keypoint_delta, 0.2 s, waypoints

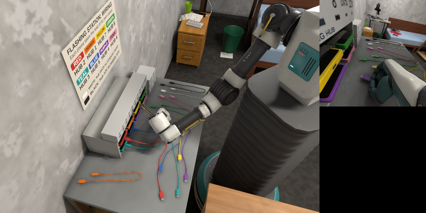R -25 970 735, -36 90 24, 56 0 83, 0, tips 18 37 106, 19 52 108, 7 44 67, -10 42 59, -22 40 54. Base. Camera 1768, 0 76 65, 100 0 0

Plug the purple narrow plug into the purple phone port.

R501478499497500498502500505t501510495i502490494m500501496r500501498l501501498
